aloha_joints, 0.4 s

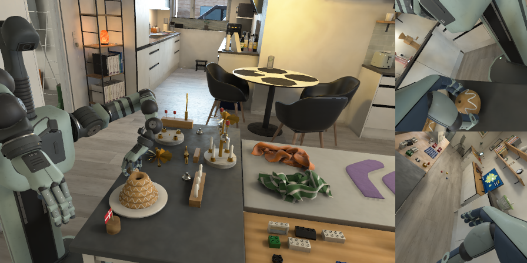R joints 151 27 58 87 71 -22 -32, 533 -178 245, 0 0 -100, 100 0 0, 81, tips 13 -10 103, 18 89 104, 3 90 105, -11 90 102. L joints 149 81 46 133 65 -42 -124, 299 243 19, -1 0 -100, 14 99 0, 42, tips 13 -12 105, 20 -67 105, 5 -66 105, -8 -34 51. Torso joints 565. Base. Camera 990 -383 616, -49 77 -41, 83 56 6
[2.605, 1.413, 0.811, 2.320, 1.136, -0.733, -2.168, 0.52, 0.013, -0.012, 0.105, 0.020, -0.067, 0.105, 0.005, -0.066, 0.105, -0.008, -0.034, 0.051, 2.640, 0.472, 1.020, 1.519, 1.242, -0.392, -0.563, 1.00, 0.013, -0.010, 0.103, 0.018, 0.089, 0.104, 0.003, 0.090, 0.105, -0.011, 0.090, 0.102, 0.565, 0.000, 0.000, 0.000]

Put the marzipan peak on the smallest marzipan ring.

[2.656, 1.268, 0.877, 2.226, 1.118, -0.909, -2.153, 0.33, 0.014, -0.024, 0.103, 0.020, -0.060, 0.104, 0.005, -0.060, 0.104, -0.008, -0.034, 0.049, 2.640, 0.473, 1.020, 1.520, 1.242, -0.391, -0.563, 1.00, 0.013, -0.010, 0.103, 0.018, 0.089, 0.104, 0.003, 0.090, 0.105, -0.011, 0.090, 0.102, 0.566, 0.000, 0.000, 0.000]
